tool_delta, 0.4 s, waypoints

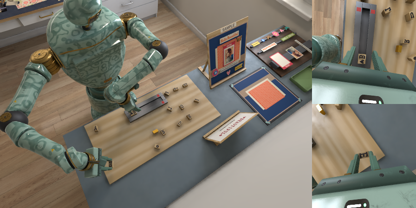R -191 817 117, 46 89 6, 13 0 -99, 29. L -81 818 423, 39 90 18, 42 0 -91, 50. Base. Camera 913, 3 88 47, 100 -3 0

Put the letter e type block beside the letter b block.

R530451506476500546473 L610486538479497545500 B500500500
